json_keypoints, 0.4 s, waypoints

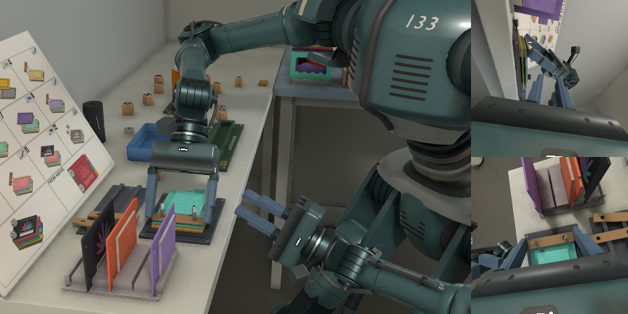R 438 -115 39, 35 45 -82, 79 -61 1, 89. L 334 -65 56, 59 -73 35, -31 20 93, 24. Base. Camera 753 637 517, -45 -79 -42, -87 48 2
{"right": {"points": [395.2, -168.9, 137.4, 394.7, -81.4, 38.8, 480.9, -148.0, 39.4]}, "left": {"points": [264.0, 23.1, 14.2, 327.3, -60.2, 76.8, 341.0, -68.9, 35.8]}, "base": [0.0, 0.0, 0.000]}

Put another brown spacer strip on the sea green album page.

{"right": {"points": [395.1, -168.8, 137.2, 390.4, -79.2, 37.7, 484.6, -151.9, 39.0]}, "left": {"points": [264.1, 23.0, 14.2, 327.4, -60.3, 76.8, 341.1, -69.0, 35.8]}, "base": [-0.1, 0.0, 0.000]}
